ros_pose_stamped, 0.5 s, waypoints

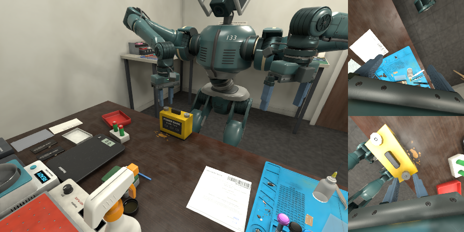R 421 -88 139, 0 -1 -100, 92 -39 0, 34. L 401 323 231, 0 0 -100, -76 65 -1, 110. Base. Camera 950 316 436, -72 -49 -48, -57 82 0
right_pose: {position: {x: 0.4205, y: -0.0880, z: 0.1390}, orientation: {x: 0.832, y: 0.554, z: -0.003, w: 0.001}}
right_gripper: {position: 0.0340}
left_pose: {position: {x: 0.4011, y: 0.3231, z: 0.2312}, orientation: {x: -0.416, y: 0.909, z: -0.003, w: 0.000}}
left_gripper: {position: 0.1100}
base: {forward: 0.0000, left: 0.0000, turn_left: 0.000}

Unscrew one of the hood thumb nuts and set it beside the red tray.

right_pose: {position: {x: 0.4208, y: -0.0871, z: 0.1160}, orientation: {x: 0.832, y: 0.555, z: -0.002, w: 0.002}}
left_pose: {position: {x: 0.4011, y: 0.3233, z: 0.2313}, orientation: {x: -0.416, y: 0.909, z: -0.003, w: 0.000}}
base: {forward: 0.0001, left: 0.0000, turn_left: 0.000}
